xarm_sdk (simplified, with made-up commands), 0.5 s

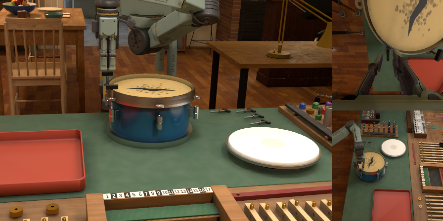R 614 -190 207, 0 0 -100, 100 0 0, 26. Base. Camera 2029 -320 554, -92 21 -33, 21 98 4
arm.set_servo_cartesian([613.6, -189.8, 206.7, 180.0, 0.2, 89.9])
arm.set_gripper_position(187)
base.move(0.0, 0.0, 0.0)

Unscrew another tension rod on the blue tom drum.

arm.set_servo_cartesian([614.7, -189.3, 181.6, 180.0, 0.1, 89.9])
arm.set_gripper_position(166)
base.move(0.1, 0.0, 0.0)
